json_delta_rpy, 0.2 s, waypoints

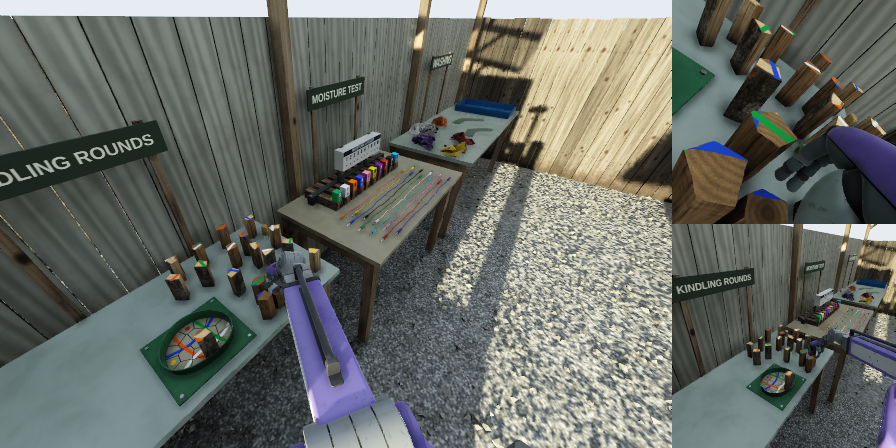R 585 -276 104, 0 0 -100, 98 -20 0, 47, tips 15 17 121, 23 80 123, 6 79 123, -8 31 78, -18 32 70. Base. Head -52 37. Camera 10 102 893, 49 -62 -61, -78 -62 0

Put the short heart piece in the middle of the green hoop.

{"arm": {"position": {"x": -0.2, "y": 0.8, "z": -16.4}, "grip": 0.47, "thumb": {"thumb_x": -0.6, "thumb_y": 1.7, "thumb_z": 0.6}, "index": {"index_x": 0.1, "index_y": -3.6, "index_z": 0.0}, "middle": {"middle_x": 0.0, "middle_y": -3.7, "middle_z": 0.6}, "ring": {"ring_x": -0.1, "ring_y": 0.1, "ring_z": -0.3}, "little": {"little_x": 0.1, "little_y": 0.5, "little_z": 0.8}}, "base": {"forward": 0.0, "left": 0.1, "turn_left": 0.0}}
